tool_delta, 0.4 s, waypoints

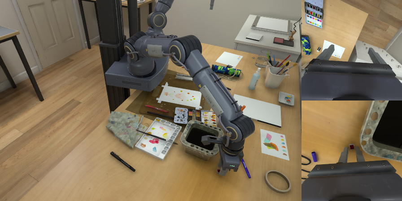R 274 669 415, 0 100 0, 13 0 99, 24. L 456 374 1583, 0 100 0, 25 0 97, 110. Base. Camera 1438, 0 63 78, 100 -1 0

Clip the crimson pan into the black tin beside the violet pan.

R502500512500500500500 L500500500500500500500 B501500500
